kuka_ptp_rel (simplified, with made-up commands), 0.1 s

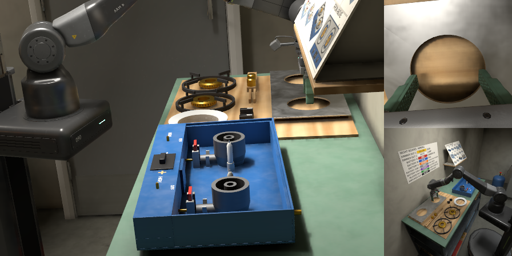R joints -31 69 43 0 68 16, 697 302 872, 0 0 -100, -26 97 0, 88. Torso joints 499. Base. Camera 1037 -1394 1416, -36 87 -34, 93 35 -8

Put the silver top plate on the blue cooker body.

PTP_REL {A1 -0.10, A2 0.35, A3 0.15, A4 0.00, A5 -0.49, A6 0.10}
